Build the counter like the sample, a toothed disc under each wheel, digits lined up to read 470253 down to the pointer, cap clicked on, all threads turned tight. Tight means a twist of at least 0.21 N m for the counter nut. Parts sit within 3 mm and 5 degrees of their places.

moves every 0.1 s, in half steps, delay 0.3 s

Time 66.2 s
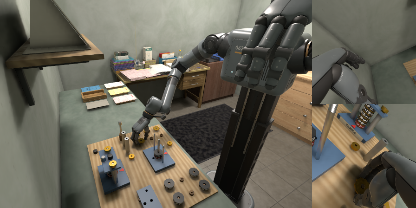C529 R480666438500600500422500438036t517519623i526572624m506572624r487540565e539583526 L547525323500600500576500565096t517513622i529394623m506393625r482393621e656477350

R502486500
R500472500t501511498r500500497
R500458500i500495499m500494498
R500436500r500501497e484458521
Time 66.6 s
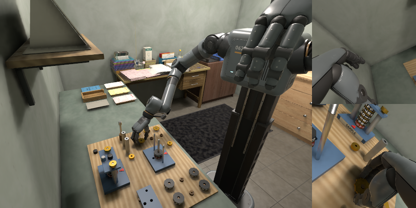C529 R480665438500600500422500438036t517519624i526571624m506572625r487540561e539583526 L547525323500600500576500565096t517513622i529394623m506393625r482393621e656477350

R504420496e480450523
R513414483t501512498m500493498e481456515
R529418466t501513498i500494499r500501499e484472505
R542428445e483494489
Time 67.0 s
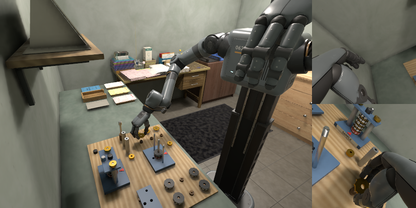C529 R480653438500600500421500438035t517520624i526571624m506572625r487541558e537577529 L547525323500600500576500565096t517513622i529394623m506393625r482393621e656477350

R555442432r500501499
R562452422
R565460417
R565468417
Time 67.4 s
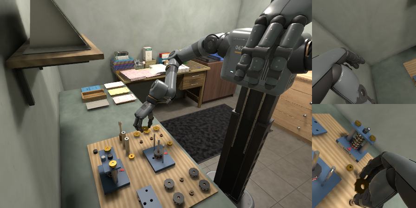C529 R487637429500600500421500438035t517520624i526571624m506572625r487542557e533571530 L547525323500600500576500565096t517513622i529394623m506393625r482393621e656477350

R560478424498500500500
R538502453
R515522483
R502520498
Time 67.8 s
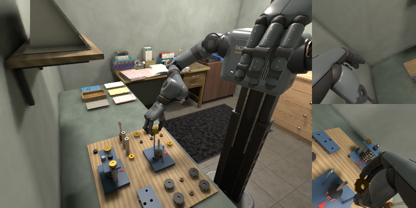C529 R501629411500600500421500438035t517520624i526571624m506572625r486543556e530581519 L547525323500600500576500565096t517513622i529394623m506393625r482393621e656477350

Re496496502 L498500504
hold
L500500500
R500502500 L502500498
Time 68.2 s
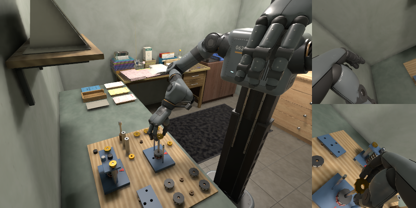C529 R504632407500600500421500438035t517520624i526571624m506572625r486543556e531586513 L547525323500600500576500565096t517513622i529394623m506393625r482393621e656477350

R500510500
R498518500
R498518500
R500516500
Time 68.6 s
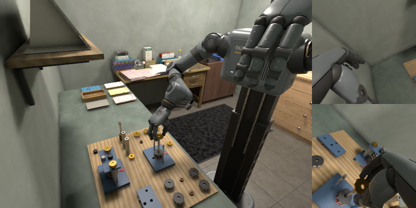C529 R504633407500600500421500438035t517520624i526571624m506572625r486543556e530585513 L547525323500600500576500565096t517513622i529394623m506393625r482393621e656477350

R500514500
R500516500
R502522500
R500534500
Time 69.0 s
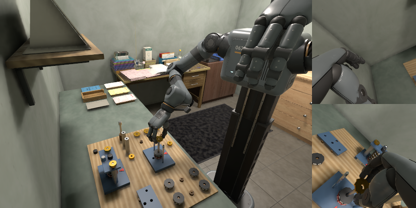C529 R504636407500600500421500438035t517520624i526571624m506572625r486543556e531586513 L546525323500600500576500565096t517513622i529394623m506393625r482393621e656477350

R500550500
R500560500
R500554500
R500538500
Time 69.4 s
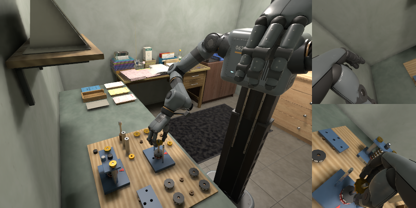C529 R504643407500600500421500438035t517520624i526571624m506572625r486543556e532588513 L547525323500600500576500565096t517513622i529394623m506393625r482393621e656477350

R500526500
R500516500
R502508500
hold
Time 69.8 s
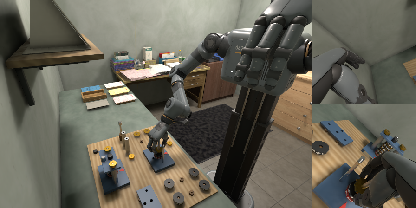C529 R504653407500600500421500438035t517520624i526571624m506572625r486543556e536591511 L547525323500600500576500565096t517513622i529394623m506393625r482393621e656477350

hold
hold
R500498500t500507499i500497500m500496499
Rt500501500i500499500m500499500
Rt500499500i500501500m500501500
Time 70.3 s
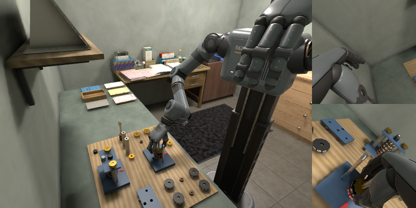C529 R504655407500600500421500438035t517520624i526571624m506572625r486543556e536592511 L547525323500600500576500565096t517513622i529394623m506393625r482393621e656477350

Rt500498500i500502500m500502500
Rt500498500i500503500m500503500
Rt500498500i500503500m500503500
Rt500493500i501508500m500508500r500499504
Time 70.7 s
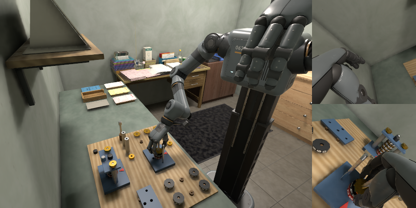C529 R504655407500600500421500438038t517518624i526572625m506573625r486543556e536592511 L547525323500600500576500565096t517513622i529394623m506393625r482393621e656477350

Rt500492500i501509500m500509500r500498506
Rt500494500i501508500r500497507
Rr500499506
Rr500500504
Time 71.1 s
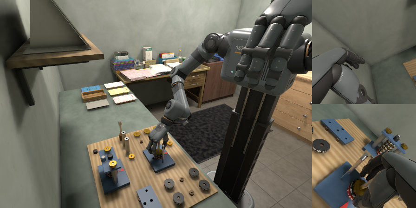C529 R504654407500600500421500438048t517514624i526578625m506579625r487542558e536592511 L547525323500600500576500565096t517513622i529394623m506393625r482393621e656477350

Rr500501503
Rr500500502
R500498500
hold
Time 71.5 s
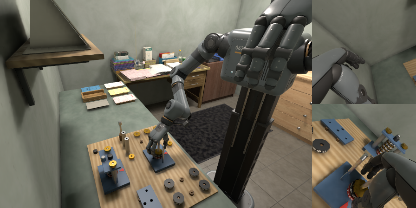C529 R504655407500600500421500438058t516509624i527584625m506584625r487540566e536592511 L547525323500600500576500565096t517513622i529394623m506393625r482393621e656477350

hold
R500488500
R500470500e486486505
R500448500
R500426502
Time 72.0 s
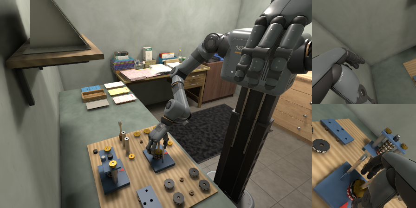C529 R504654407500600500421500438058t516509624i527584625m506584625r487540567e536592511 L547525323500600500576500565096t517513622i529394623m506393625r482393621e656477350

R504414498
R511414493
R530440474502504500500
R562482449502508500500e500530442
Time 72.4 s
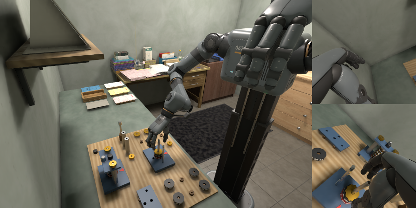C529 R504641407500600500421499438058t516509624i527584625m506584625r487540567e533588513 L546525323500600500576500565096t517513622i529394623m506393625r482393621e656477350

R584512430500510500500e514546423
R588522424500510500500e524550416
R588522426500510498500e529546412
R588520428500510500500e533540410
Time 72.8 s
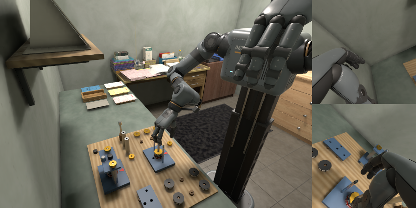C529 R513632399500600500419500441058t516509624i527584625m506584625r487540567e531589507 L546525324500600500576500565096t517513622i529394623m506393625r482393621e656477350

R588522430500510500500e539534411
R588522430500510500500e543526413
R581530434500510500500e544518421
R571540441498508500500e543512433
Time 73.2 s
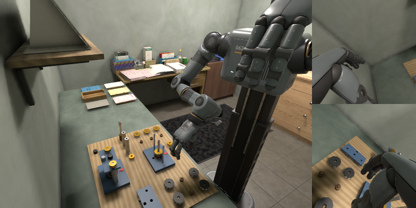C529 R532637383500600500415500448058t516509624i527584625m506584625r487540567e537599487 L547525323500600500576500565096t517513622i529394623m506393625r482393621e656477350

R553554458498506498500e535508457
R528568478
R508568495
R502552500
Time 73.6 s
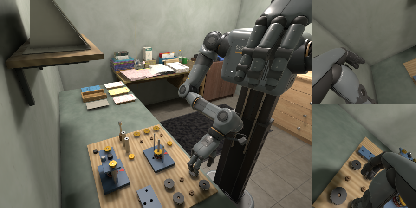C529 R549644369499600500411500454058t517509624i527584625m506584625r487540567e547604470 L547525323500600500576500565096t517513622i529394623m506393625r482393621e656477350

R500532502
R500514502500500500500
hold
hold
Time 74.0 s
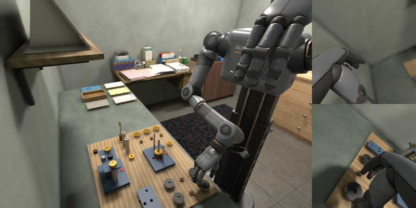C529 R551657368500600500411500454058t517509624i527584625m506584625r487540567e551605467 L546525323500600500576500565096t517513622i529394623m506393625r482393621e656477350

hold
R504516500500498500500t500505500i500495500m500495500
R510530499500496500500
R508532499i500495500m500495500
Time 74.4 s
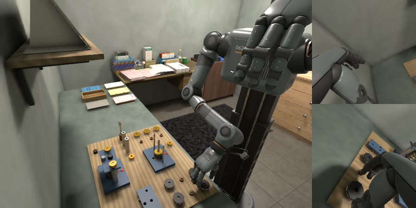C529 R551658368500600500411500455058t517509624i527584625m506584625r487540567e551605467 L547525323500600500576500565096t517513622i529394623m506393625r482393621e656477350

R504524500t500504500i500495500m500494500
R500514500t500504500i500495500m500494500
R500504500t500504500i500495500m500494500
Rt500504500i500495500m500494500
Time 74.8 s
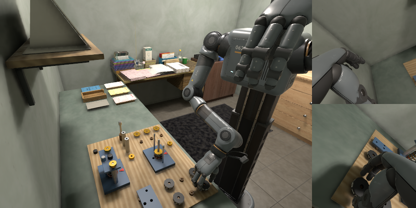C529 R552664368500600500412500453049t517514624i526579625m506579625r487540567e552605467 L547525323500600500576500565096t517513622i529394623m506393625r482393621e656477350

Rt500504500i500495500m500499500
Rt500503500i500499500m500498499
Rt501508498i500497499m500496498r500500498
Rt501511498i500496499m500493498r500500497
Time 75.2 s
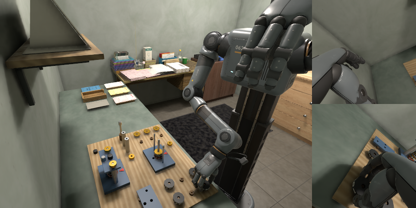C529 R552665368500600500412500453040t517517624i526574625m506574625r487540567e552606467 L546525323500600500576500565096t517513622i529394623m506393625r482393621e656477350

Rt501508498m500494498
Rt501509499i500494499m500493498r500500497
Rr500500497
Rt500509499
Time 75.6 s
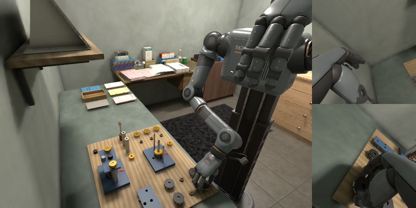C529 R553665368500600500412500453039t517519623i526574625m506574625r487540565e552606467 L547525323500600500576500565096t517513622i529394623m506393625r482393621e656477350

R500494500r500500497
R500486500
R500470502e490498501
R496456506m500494499r500501497e484496505
R474442520e474494522
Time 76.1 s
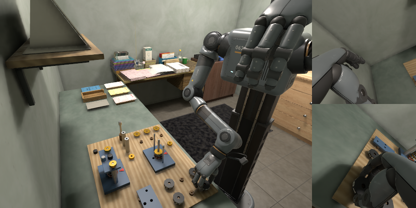C529 R552664368500600500412500453038t517518623i526573624m506573625r487540561e552606467 L546525323500600500576500565096t517513622i529394623m506393625r482393621e656477350

R449434540
R432436555
R421442564500502500500t501512498m500493498r500501499
R417446568t501513498i500494499e456478571
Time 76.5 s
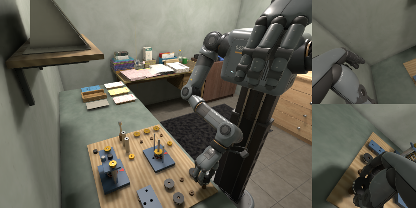C529 R550655369500600500412500453038t517518624i526573624m506573625r487541558e549605469 L547525323500600500576500565096t517513622i529394623m506393625r482393621e656477350

R417446568t501514498m500492498r500502499e456472571
R419446564e463470567
R419446564e469468566
R419446566e473464566
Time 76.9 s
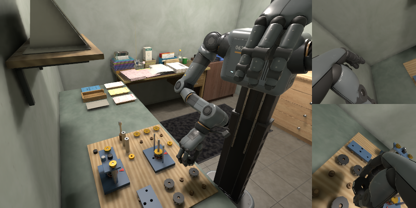C529 R534642383500600500411500454038t517518623i526573624m506573625r487542557e540602484 L547525323500600500576500565096t517513622i529394623m506393625r482393621e656477350

R421450566e477460564
R427470559e483464559
R440496548e492472548
R466518527
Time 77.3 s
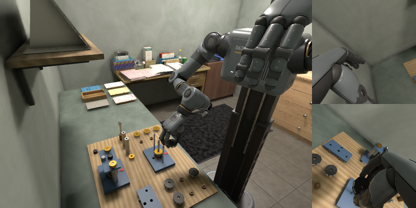C529 R516630397501600500411500454038t517518624i526573624m506573625r486543556e533594499 L547525323500600500576500565096t517513622i529394623m506393625r482393621e656477350

R487530509
R500524500 L502500498
hold
R502500498500500502500
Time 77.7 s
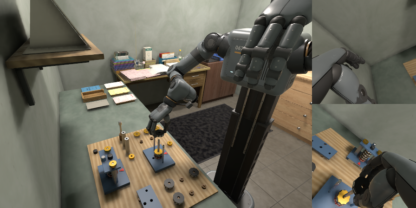C529 R504628407501600500411501454038t517518624i526573624m506573625r486543556e531589510 L546525323500600500576500565096t517513622i529394623m506393625r482393621e656477350

hold
hold
R498510498
R498520498500498500500
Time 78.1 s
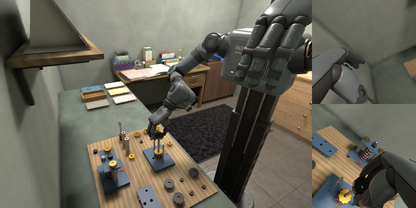C529 R504631407500600500411500454038t517518624i526573624m506573625r486543556e532589510 L547525323500600500576500565096t517513622i529394623m506393625r482393621e656477350

R500520498
R500516500
R500514500
R500516502
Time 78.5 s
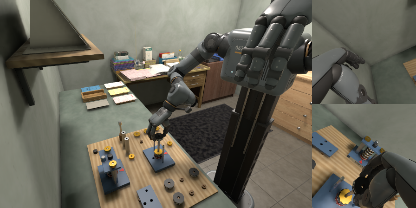C529 R504633407500600500412500453038t517518624i526573624m506573625r486543556e533590510 L547525323500600500576500565096t517513622i529394623m506393625r482393621e656477350

R500522500
R500534500
R500552500
R500562500e510510495
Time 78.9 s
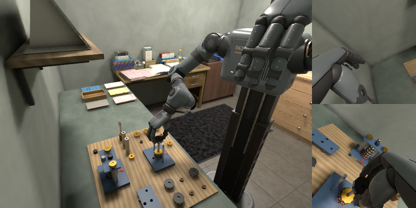C529 R504637407500600500412500453038t517518624i526573624m506573625r486543556e534590510 L547525323500600500576500565096t517513622i529394623m506393625r482393621e656477350

R500556500e508508495
R500540500e506506496
R502528500
R500516500
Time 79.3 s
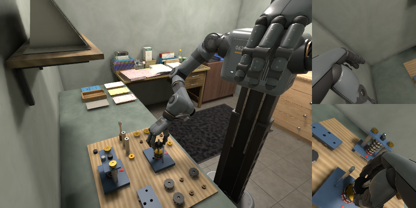C529 R504647407500600500412500453038t517518624i526573624m506573625r486543556e536592509 L547525323500600500576500565096t517513622i529394623m506393625r482393621e656477350

R500508500
hold
hold
Rt500510498i500495499m500494498
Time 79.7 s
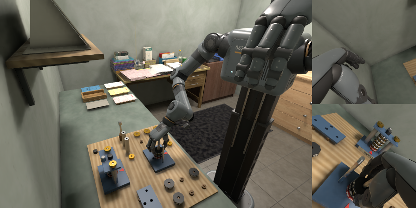C529 R504654407500600500412500453038t517518624i526573624m506573625r486543556e537594508 L547525323500600500576500565096t517513622i529394623m506393625r482393621e656477350

Rt500503500i500498500m500498500
R500498500t500499500i500501500m500501500
Rt500499500i500502500
Rt500499500i500502500m500502500
Rt500498500i500503500m500503500
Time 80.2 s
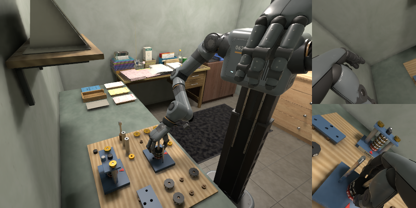C529 R504654407500600500412500453039t516517624i526573625m506573625r486543556e537594508 L547525323500600500576500565096t517513622i529394623m506393625r482393621e656477350

Rt500495500i501505500m500507500r500499502
Rt500493500i501508500m500509500r500498505
Rt501495500r500497506
Rr500498507
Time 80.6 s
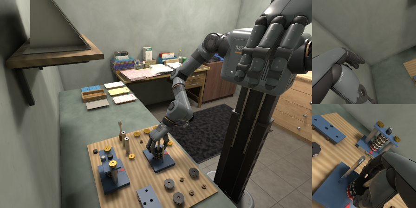C529 R504654407500600500412500453044t516515624i526576625m506576625r486543556e537594508 L547525323500600500576500565096t517513622i529394623m506393625r482393621e656477350

Rm500501499r500499505
Ri500501500r500500504
hold
hold
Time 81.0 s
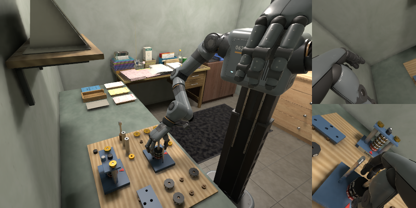C529 R504654407500600500412500453057t517510624i527583625m506584625r487540563e537594508 L547525323500600500576500565096t517513622i529394623m506393625r482393621e656477350

Rt500501500r500500501
R500498500
R500494500
R500480500
R500460502
R500436502
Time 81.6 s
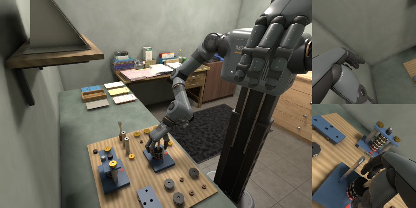C529 R504654407500600500412500453057t517510624i527583625m506584624r487540567e537594508 L547525323500600500576500565096t517513622i529394623m506393625r482393621e656477350

R500420502
R497418510500496500500e477472514
R494430524502490500500
R482472557502476500500
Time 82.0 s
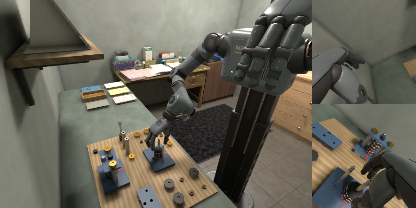C529 R504643407500600500412500453057t517510624i527583625m506584624r487540567e536592509 L547525323500600500576500565096t517513622i529394623m506393625r482393621e656477350

R471516588500462498500
R468538606500456498500
R468540608500456500500
R468540604500456500500
